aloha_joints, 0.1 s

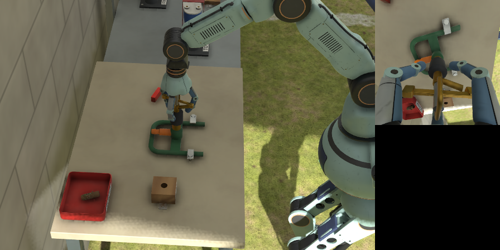R joints -6 31 86 -1 56 -134, 541 56 977, -1 0 -100, -77 64 1, 54, tips 0 -35 146, 30 18 146, -30 18 146. Torso joints 277. Base. Camera 310 1494 2265, 10 -73 -68, -99 -15 1
[-0.100, 0.538, 1.494, -0.010, 0.982, -2.347, 0.38, 0.000, -0.035, 0.146, 0.030, 0.018, 0.146, -0.030, 0.018, 0.146, 0.277, 0.000, 0.000, 0.000]

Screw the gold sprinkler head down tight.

[-0.100, 0.556, 1.510, -0.011, 0.944, -2.343, 0.31, 0.000, -0.031, 0.145, 0.024, 0.014, 0.145, -0.024, 0.015, 0.145, 0.277, 0.000, 0.000, 0.000]
